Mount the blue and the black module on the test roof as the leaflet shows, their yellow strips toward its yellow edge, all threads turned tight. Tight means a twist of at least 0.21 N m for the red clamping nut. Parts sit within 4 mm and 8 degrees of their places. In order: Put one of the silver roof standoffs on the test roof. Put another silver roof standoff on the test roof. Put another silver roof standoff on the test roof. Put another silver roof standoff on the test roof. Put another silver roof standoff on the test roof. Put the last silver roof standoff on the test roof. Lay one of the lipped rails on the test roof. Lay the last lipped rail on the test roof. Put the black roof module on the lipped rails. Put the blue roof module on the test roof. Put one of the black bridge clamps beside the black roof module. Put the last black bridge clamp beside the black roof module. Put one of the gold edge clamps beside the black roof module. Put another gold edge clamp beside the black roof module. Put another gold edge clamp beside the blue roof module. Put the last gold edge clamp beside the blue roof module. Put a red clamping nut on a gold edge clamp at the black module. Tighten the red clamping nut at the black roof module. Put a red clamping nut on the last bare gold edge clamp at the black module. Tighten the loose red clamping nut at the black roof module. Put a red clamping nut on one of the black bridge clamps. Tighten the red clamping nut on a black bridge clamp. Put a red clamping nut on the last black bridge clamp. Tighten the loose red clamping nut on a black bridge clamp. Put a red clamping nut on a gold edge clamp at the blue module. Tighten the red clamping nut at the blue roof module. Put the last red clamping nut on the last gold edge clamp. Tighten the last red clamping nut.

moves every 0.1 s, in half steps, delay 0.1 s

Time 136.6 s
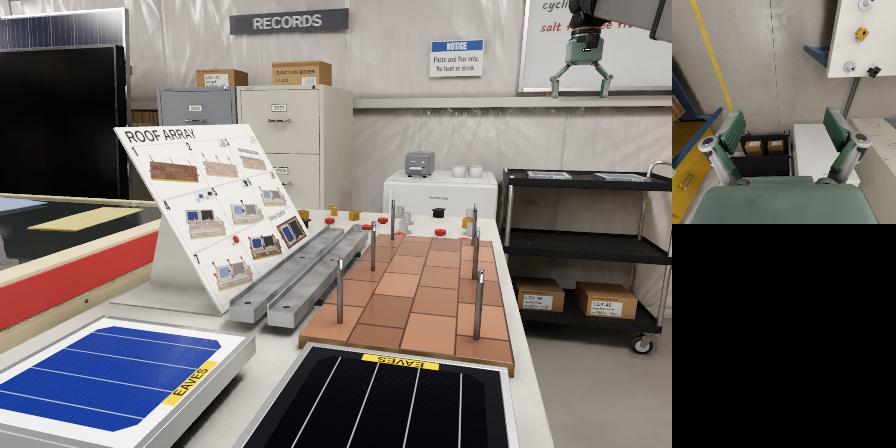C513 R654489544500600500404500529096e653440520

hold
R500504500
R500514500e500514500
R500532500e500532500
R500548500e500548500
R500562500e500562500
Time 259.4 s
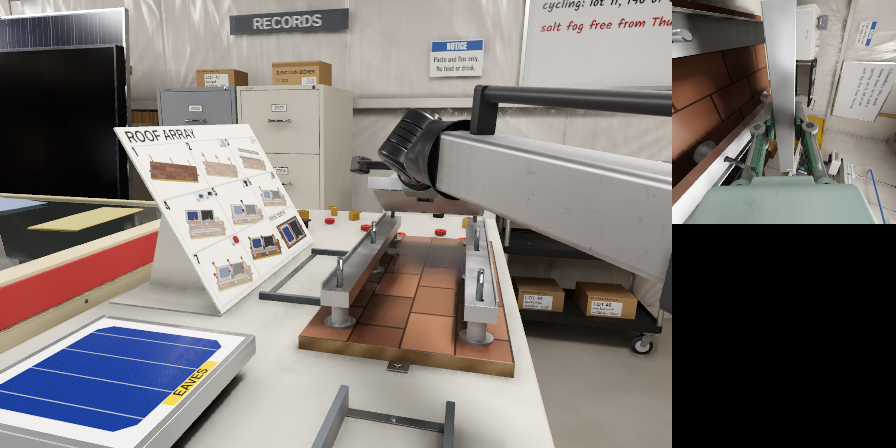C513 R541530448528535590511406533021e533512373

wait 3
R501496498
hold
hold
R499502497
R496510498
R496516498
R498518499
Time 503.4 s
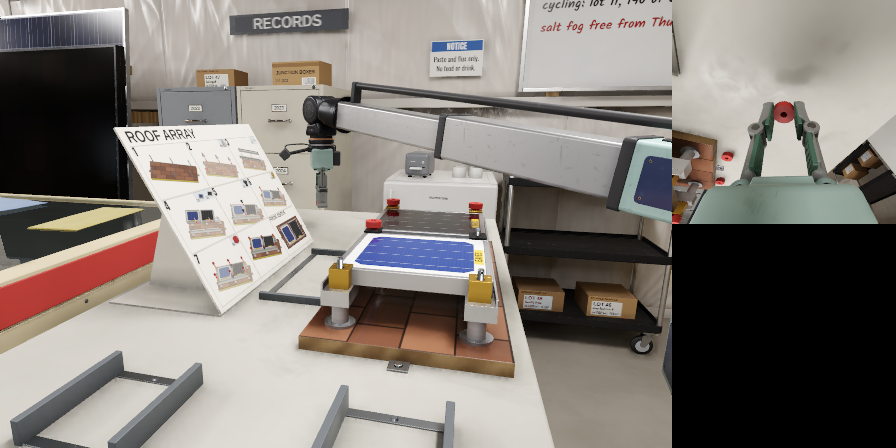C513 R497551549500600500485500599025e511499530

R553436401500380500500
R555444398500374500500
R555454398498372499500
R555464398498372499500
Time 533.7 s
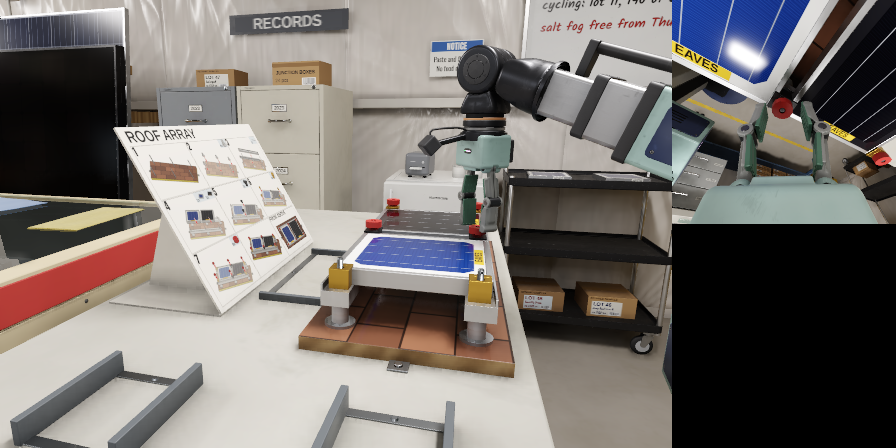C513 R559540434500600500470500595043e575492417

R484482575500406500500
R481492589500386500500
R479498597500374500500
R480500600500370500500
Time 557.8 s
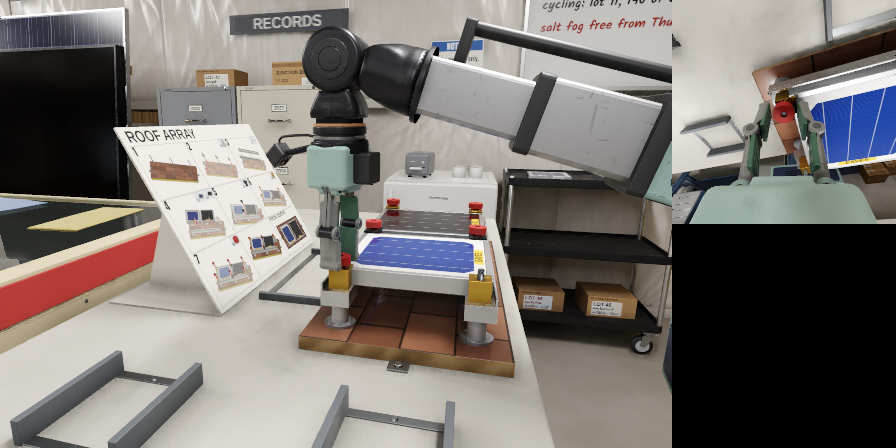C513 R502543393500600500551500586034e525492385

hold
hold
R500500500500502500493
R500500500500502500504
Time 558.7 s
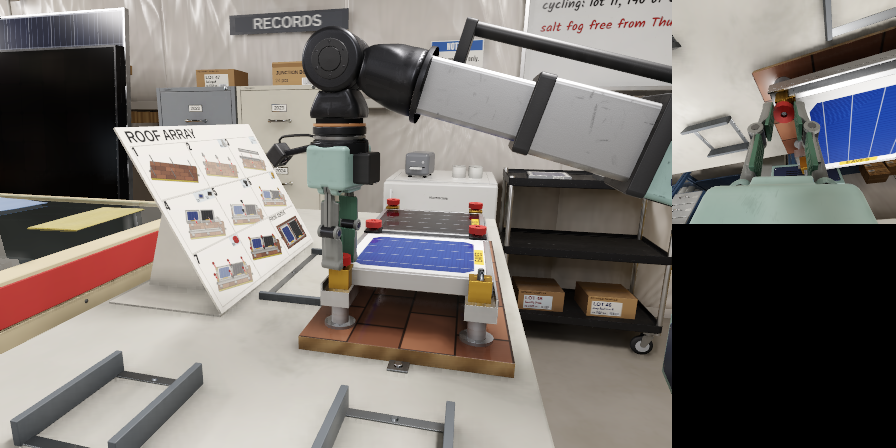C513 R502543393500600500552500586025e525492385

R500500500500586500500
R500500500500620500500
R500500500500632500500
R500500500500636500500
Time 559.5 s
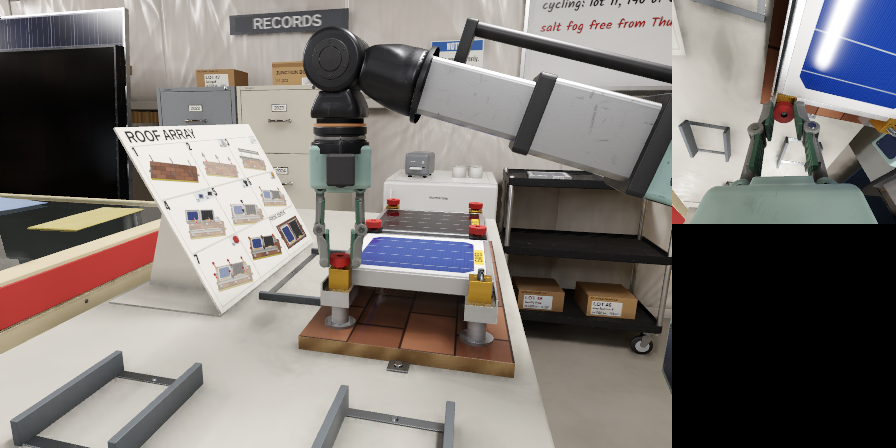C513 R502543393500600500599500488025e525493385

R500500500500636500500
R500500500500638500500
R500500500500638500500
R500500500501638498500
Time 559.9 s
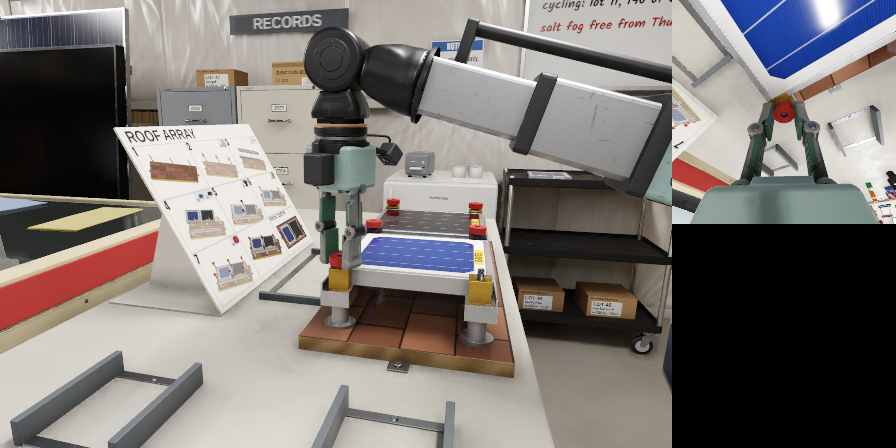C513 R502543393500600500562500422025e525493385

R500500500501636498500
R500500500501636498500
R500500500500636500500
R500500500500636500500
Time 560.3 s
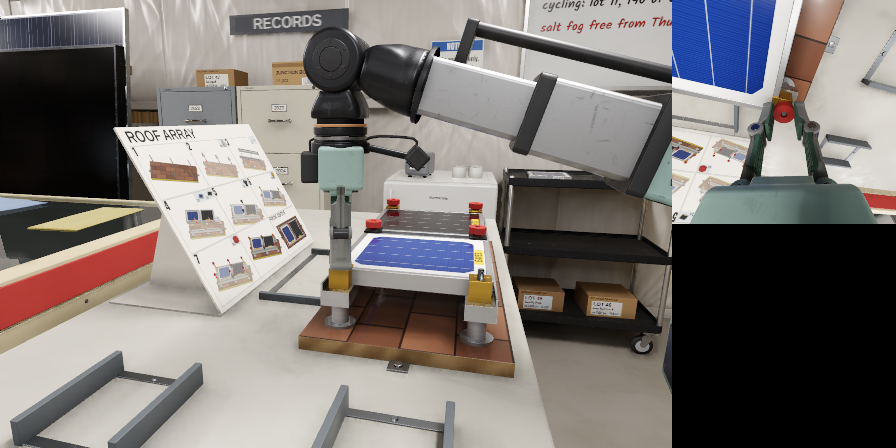C513 R502543393500600500489500401025e525493385

R500500500500638500500
R500500500500638500500
R500500500500638500500
R500500500500636500500
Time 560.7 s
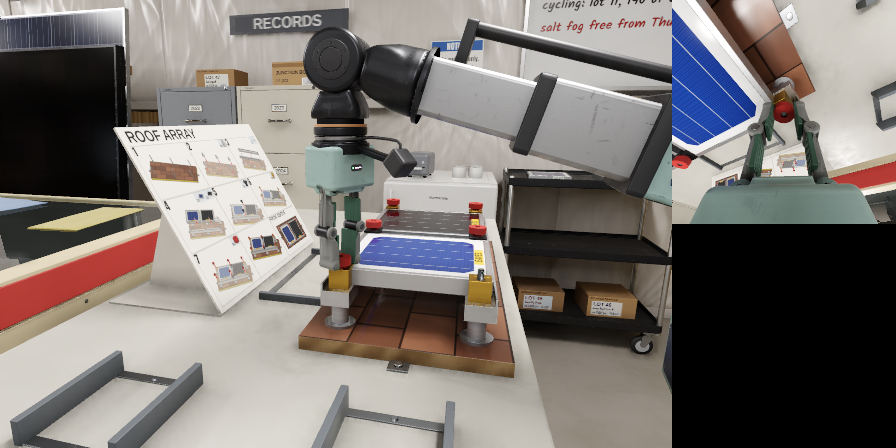C513 R502543393500600500422500438025e525493385

R500498500500636500500
R500498500500636500500
R500498500500636500500
R500498500500636500500
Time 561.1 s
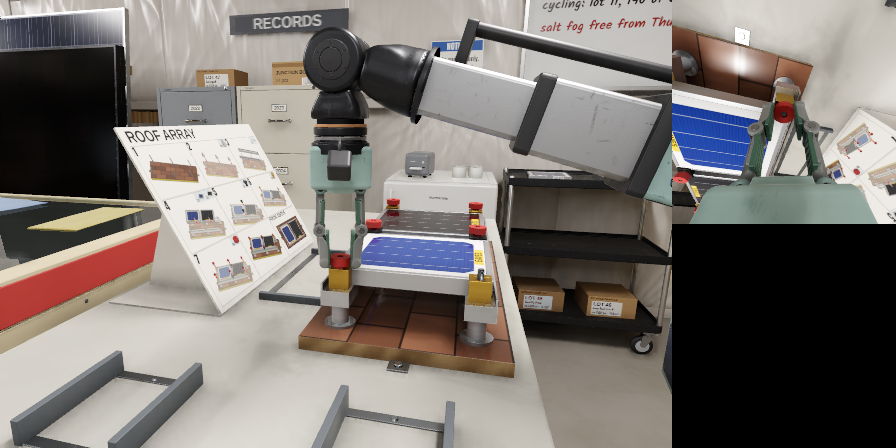C513 R502543393500600500401500511025e525493385

R500498500500638500500
R500498500500638500500
R500498500500638500500
R500498500500636500500
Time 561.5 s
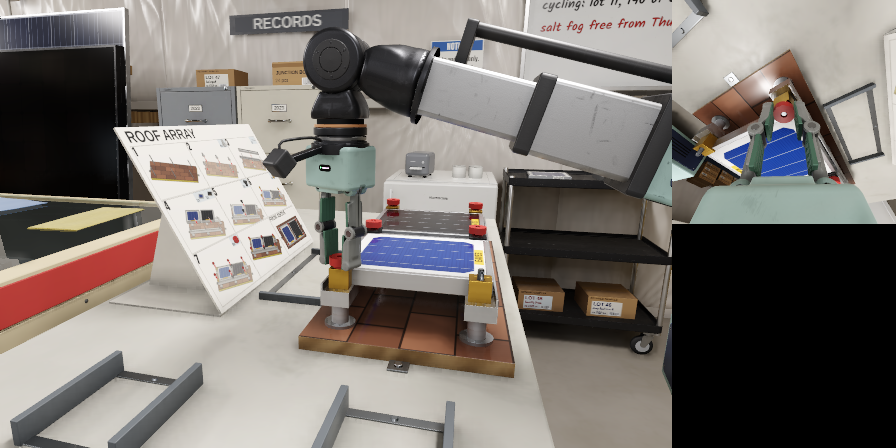C513 R502543393500600500437500578025e525493385

R500498500500630500510
R500498500500592500509
R500498500500552500500
hold
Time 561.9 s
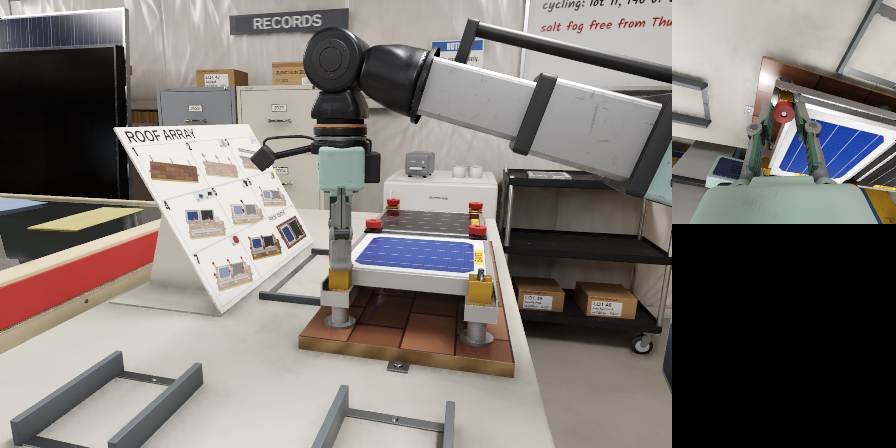C513 R502543393500600500504500600034e525493385

R500500500500498500500
R500500500500454500500
R500500500500408500500
R500500500500374500500
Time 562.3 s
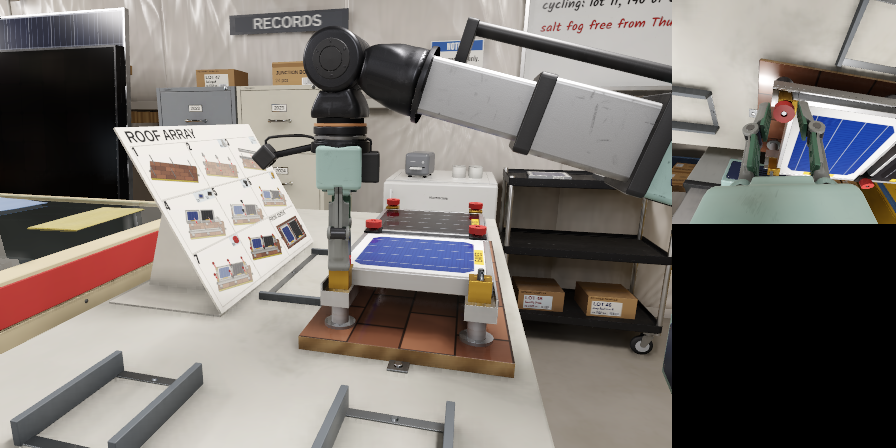C513 R502542393500600500506500600034e525492385

R500500500500360500500
R500500500500356500500
R500500500500354500500
R500500500500354500500
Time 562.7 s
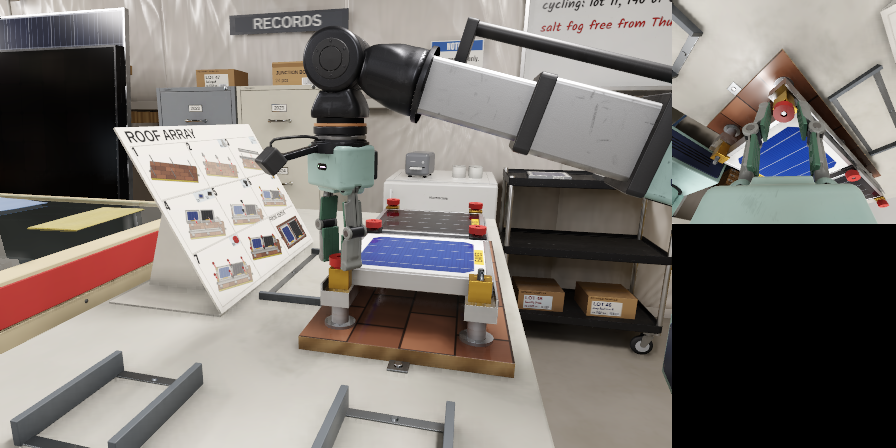C513 R502542393500600500436500577034e525492385

R500500500500354500500
R500500500500354500500
R500500500500354500500
R500500500500354500500
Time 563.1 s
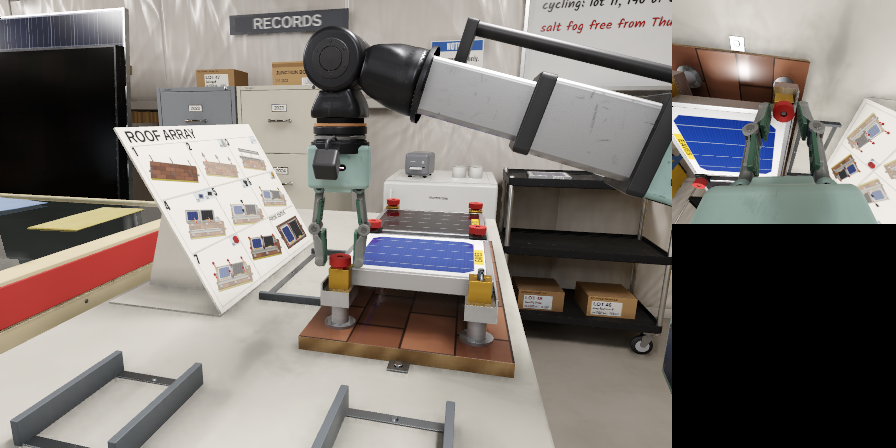C513 R502542393500600500400500504034e525492385

R500500500500354500500
R500500500500354500500
R500500500500352500500
R500500500500352500500
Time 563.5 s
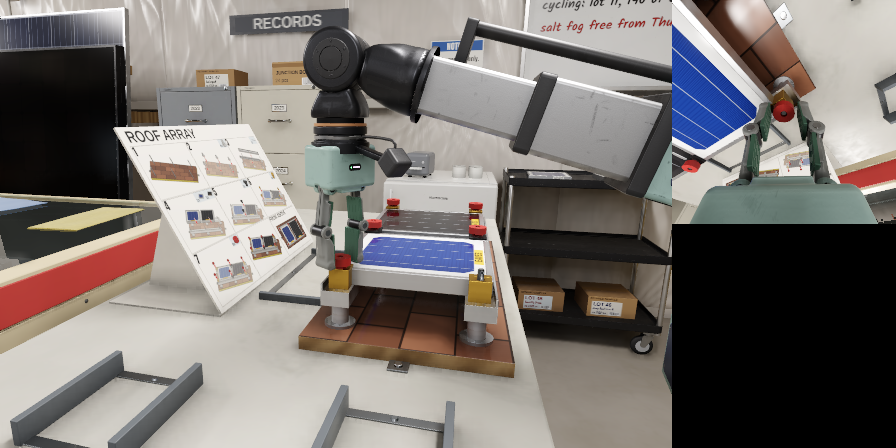C513 R502542393500600500430500429034e525492385

R500500500500354500500
R500500500500354500500
R500500500500354500500
R500500500500354500500
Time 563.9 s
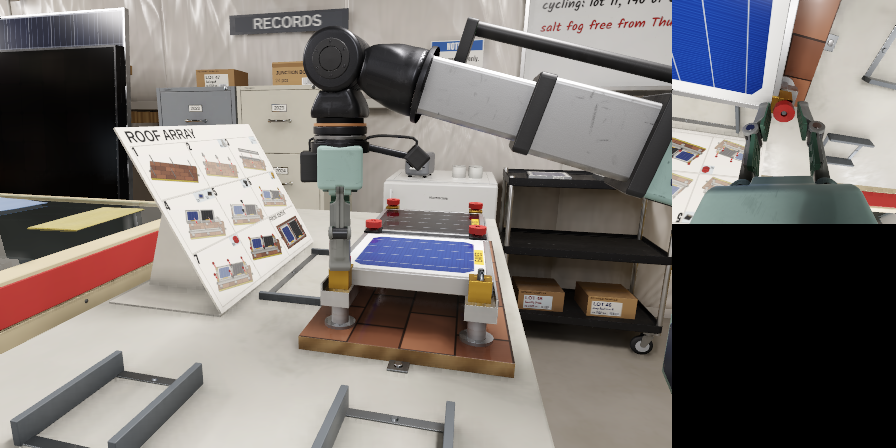C513 R502542393500600500506500400034e525492385

R500500500500362500500
R500500500500400500500
R500500500500444500500
hold
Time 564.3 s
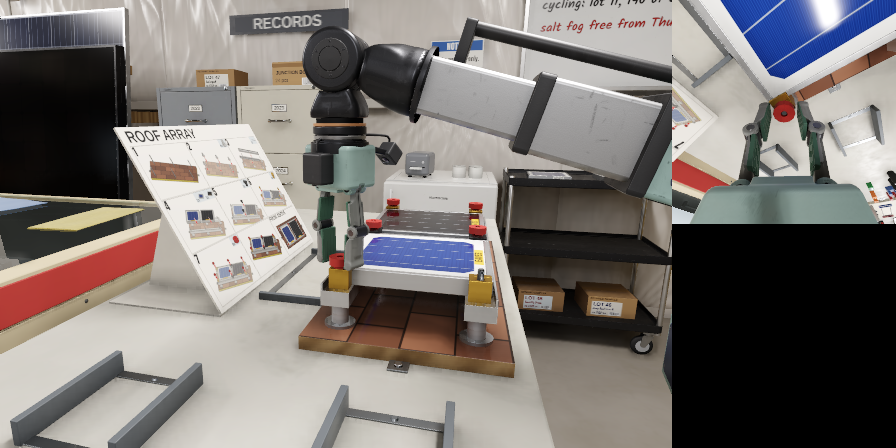C513 R502542393500600500574500432034e525492385

R500500500500494500486
hold
hold
hold
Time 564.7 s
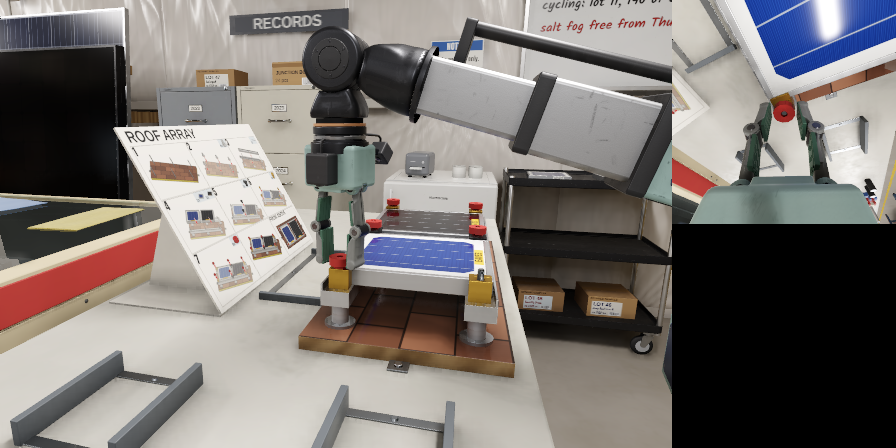C513 R502542393500600500580500440026e525492385

hold
R500500500500500500492
hold
R500500500500500500504
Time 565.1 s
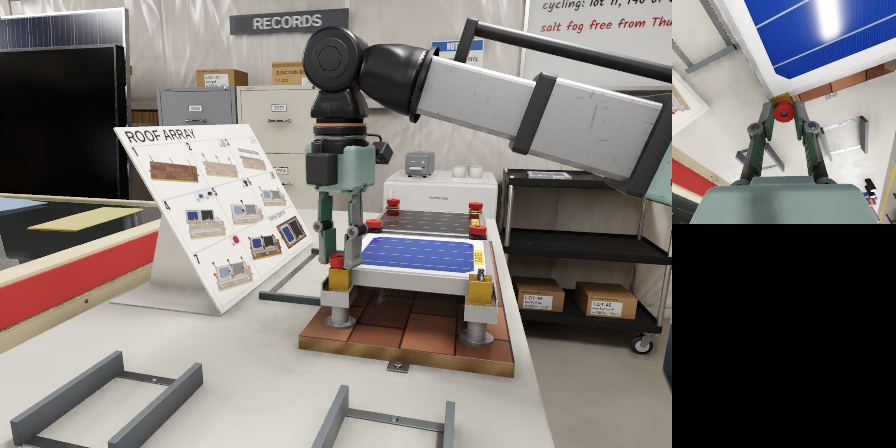C513 R502543393500600500580500440025e525492385

hold
hold
hold
hold
R500500500500546500500
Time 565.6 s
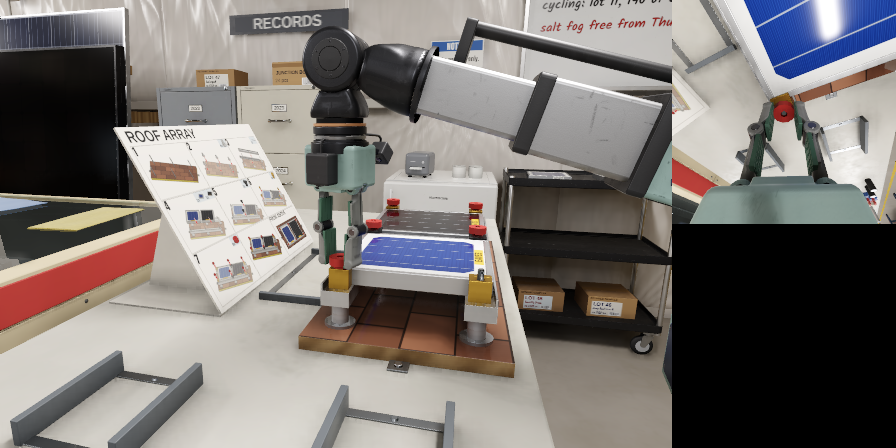C513 R502542393500600500580500440025e525492385

R500500500500592500500
R500500500502628501500
R500500500500640500500
R500500500500644500500
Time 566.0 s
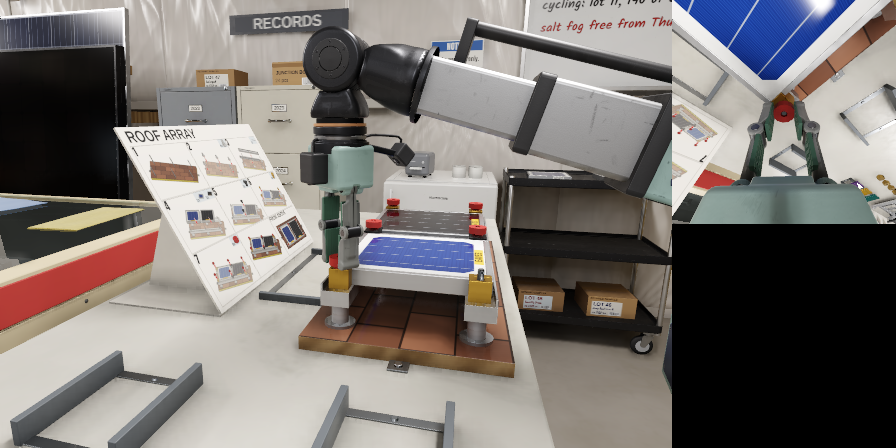C513 R502543393500600500541500409025e525492385

R500500500500646500500
R500500500500646500500
R500500500500646500500
R500500500500646500500
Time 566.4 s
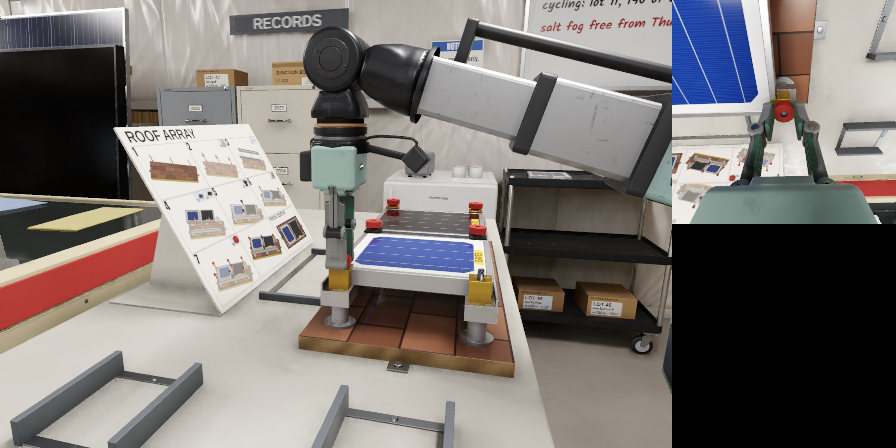C513 R502543393500600500461500408025e525492385

R500500500500646500500
R500500500500646500500
R500500500500646500500
R500500500500648500500
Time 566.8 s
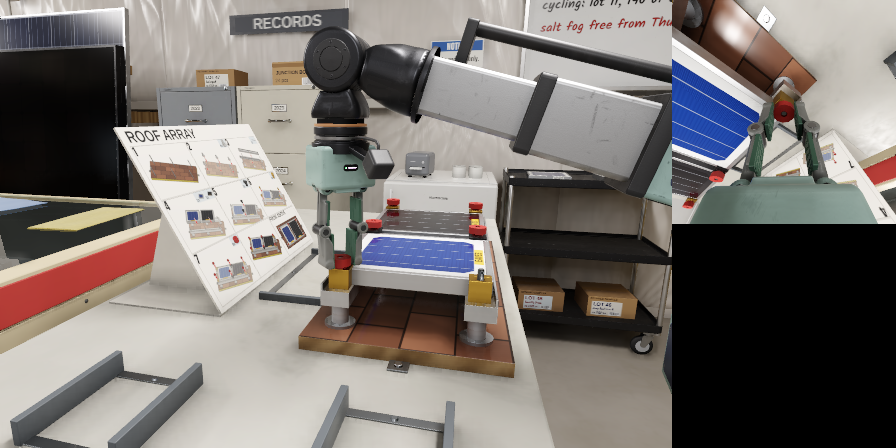C513 R502543393500600500406500467025e525493385

R500500500500648500500
R500500500500648500490
R500500500500640500490
R500500500500602500490
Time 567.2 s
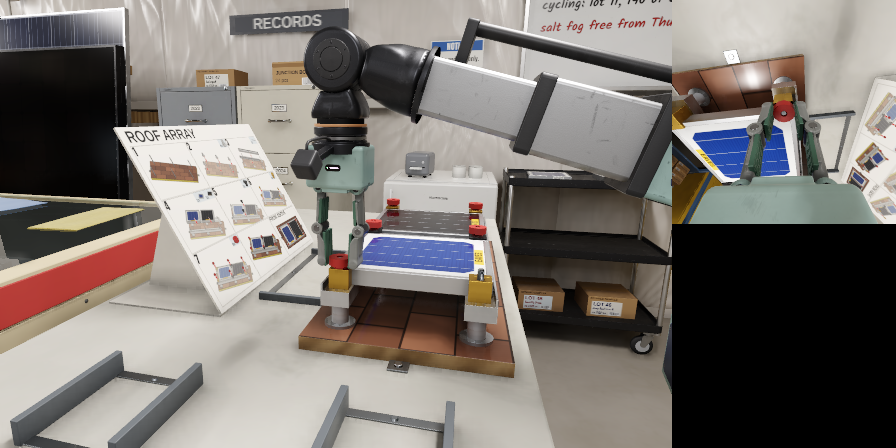C513 R502543393500600500412500547026e525493385

hold
R500500500500524500490
R500500500500508500490
hold
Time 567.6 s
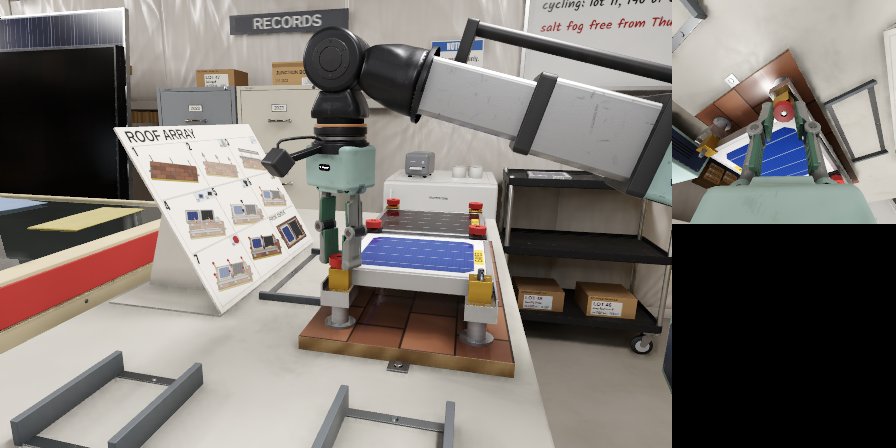C513 R502543393500600500432500574026e525493385

hold
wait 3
R500500500500502500517
hold
hold
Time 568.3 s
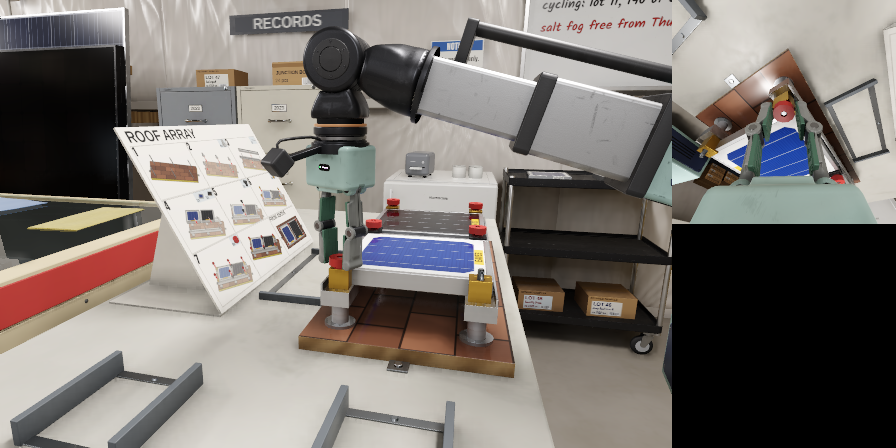C513 R502543393500600500433500574038e525493385

hold
R501490503500498500500
R504470506500494500500
R512462520500480500500
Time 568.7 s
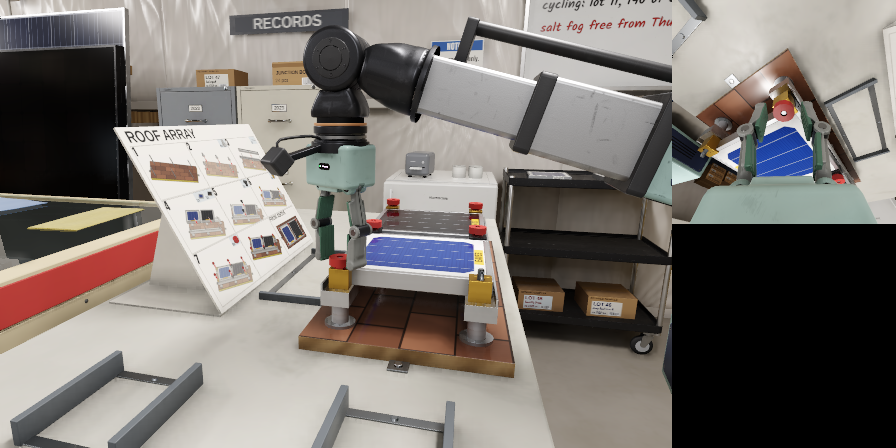C513 R502542393500600500433500574043e525492385

R528466541500460500500
R543480565500438500500
R555490580500424500500
R559498587500414500500
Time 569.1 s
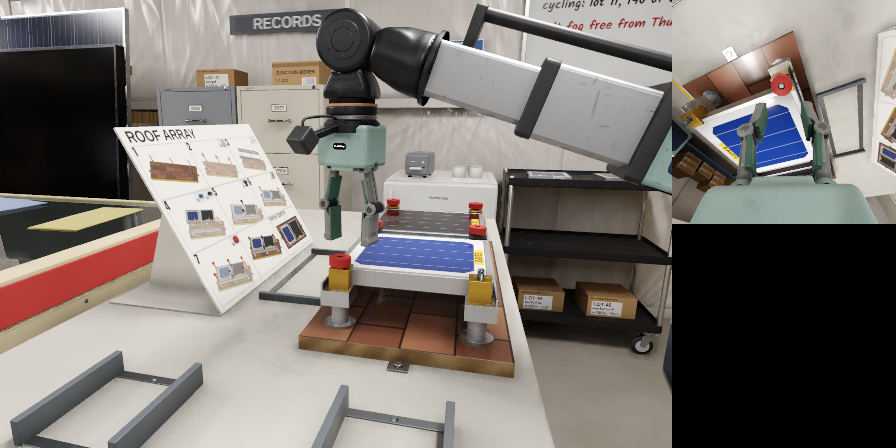C513 R507537400500600500417500556043e528488390

R562500590500410500500
R562502593501408498500
R562502593501410498500
R562502593501410498500
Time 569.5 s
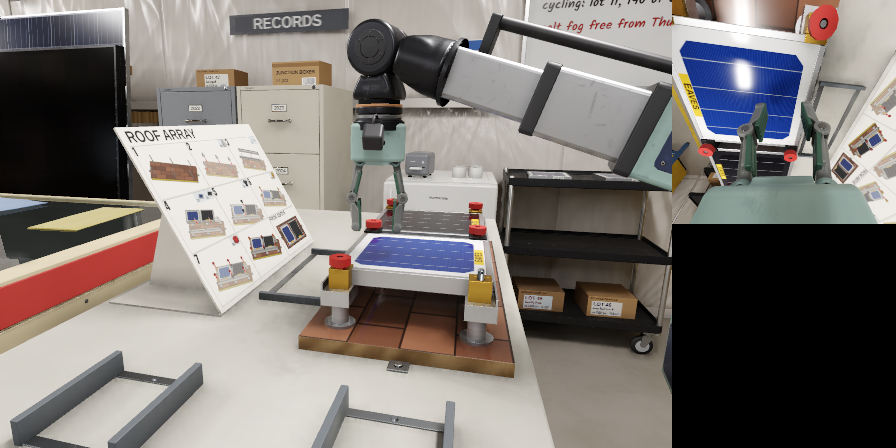C513 R517537415500600500400500508043e537488402

R562502593500408500500
R562502593500408500500
R562502593502408501500
R561502592502408501500
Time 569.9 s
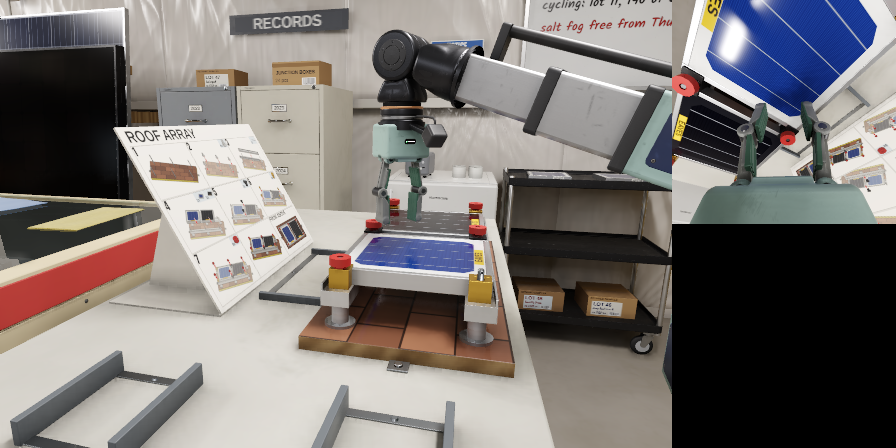C513 R528537431500600499410500457043e546488415

R561502592503408499500
R562502593501410498500
R562502593501410498500
R562502593500410500500
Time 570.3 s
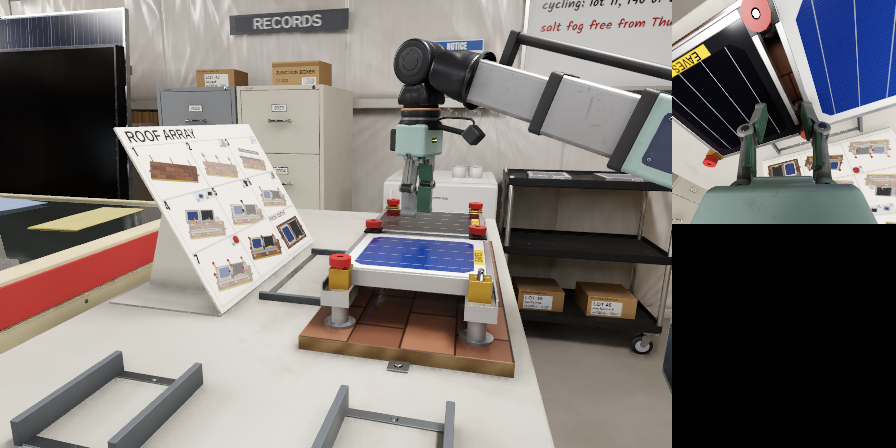C513 R538537446500600500443500418043e554488428

R562502593500408500500
R562502593502408501500
R562502593503408499500
R562502593503408499500
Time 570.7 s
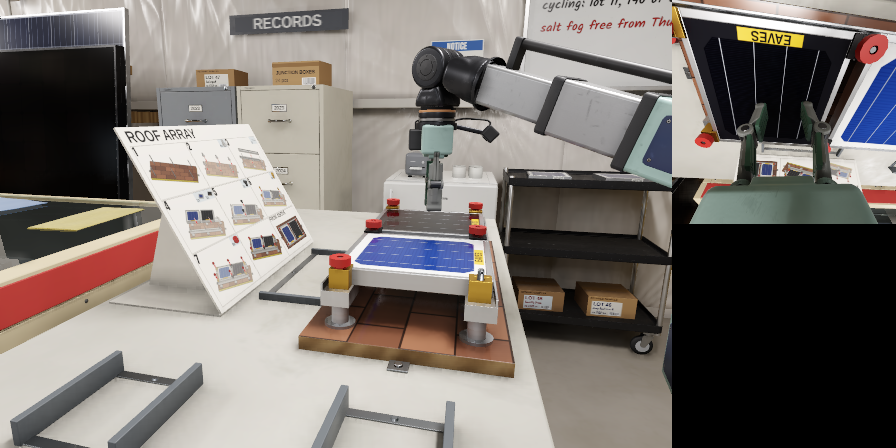C513 R548538462499600499492499400043e562488442

R562500593501408498500
R562500593500408500500
R561502592500410500500
R561502592502410501500
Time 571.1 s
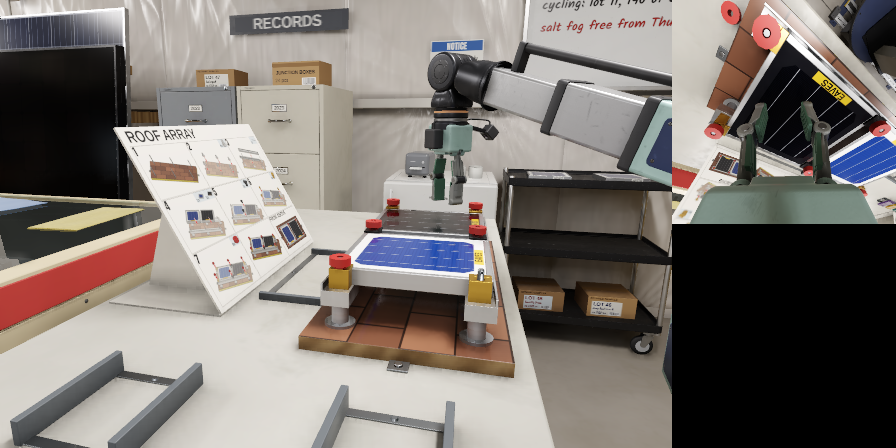C513 R558538477500600499543500410043e571488455

R561502592502408501500
R562510593503408499500
R562522593501408498500
R556548583501420498500
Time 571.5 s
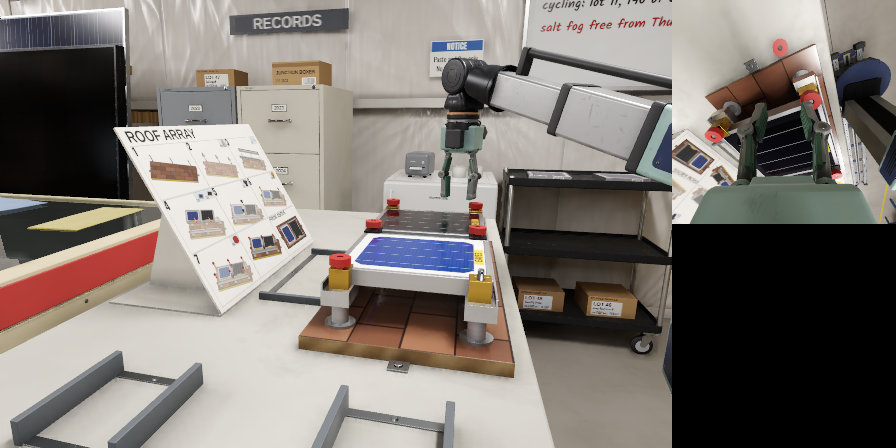C513 R569539492499600500582500443043e579488469

R543578565500436500500
R528592541500458500500
R516580522500476500500
R507554508
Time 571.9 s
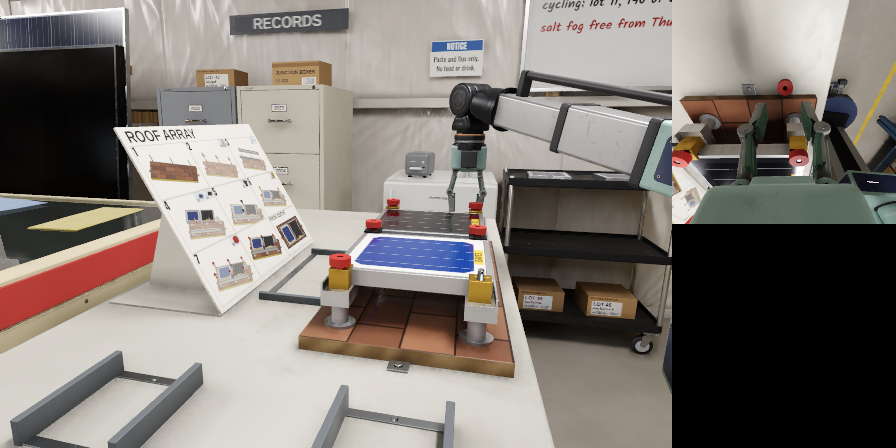C513 R576551503500600499597500475043e585497480

R502530501
R500514500
hold
hold
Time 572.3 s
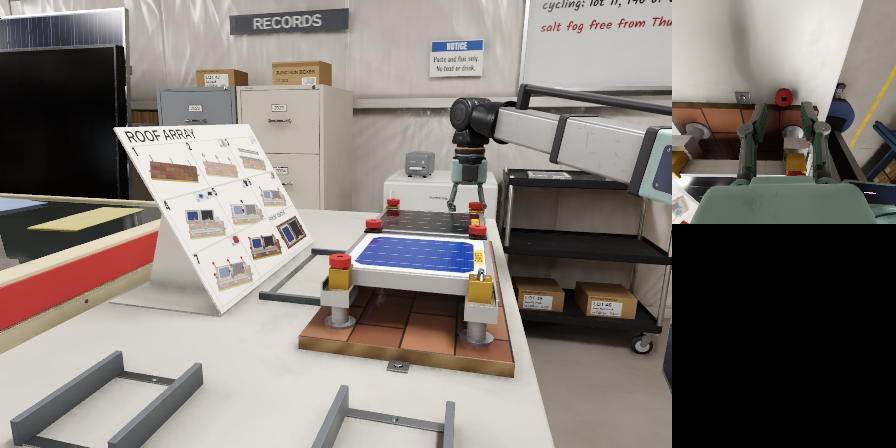C513 R576556503500600499597500478043e586503481

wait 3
R500510500
R500522500
R500540500
R500550500
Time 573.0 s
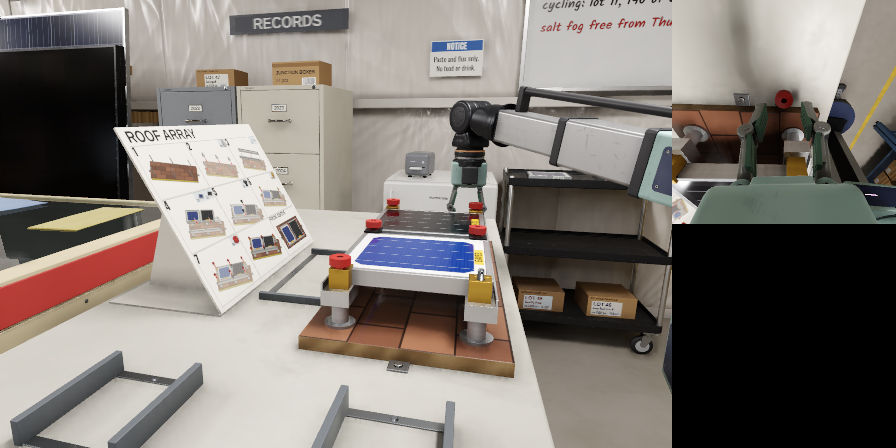C513 R576558503500600500597500477043e586505481

R500548500
R500536500
R500522500
hold
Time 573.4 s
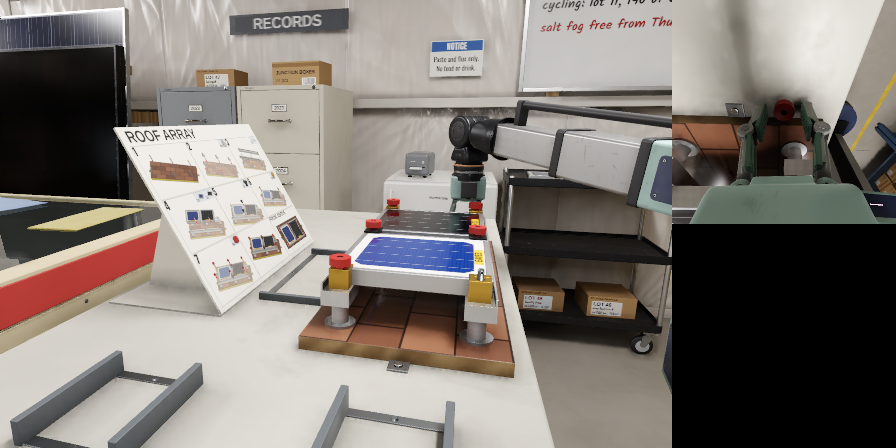C513 R576566503500600499597500477043e586511481

hold
R500500500500500500472
hold
hold
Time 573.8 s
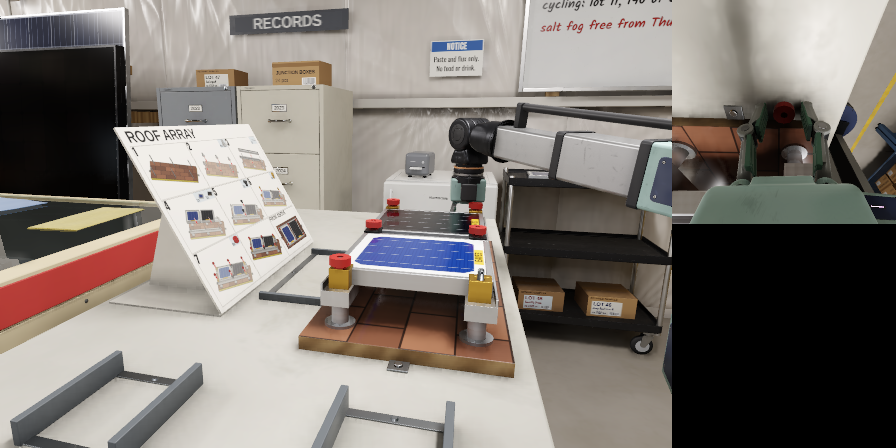C513 R576566503500600500597500477041e586512481

hold
hold
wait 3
R500478500
R500450500
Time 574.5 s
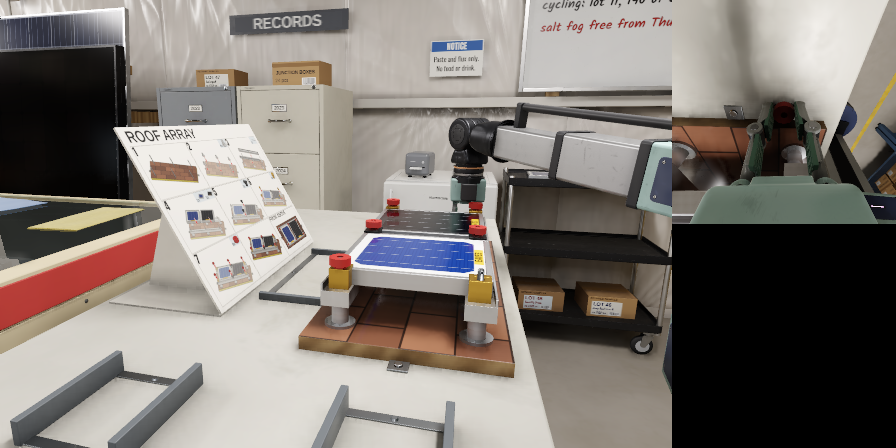C513 R576566503500600499597500477026e586512481

R500412500
R499384497
R496370487500496500500
R491376469500492500500
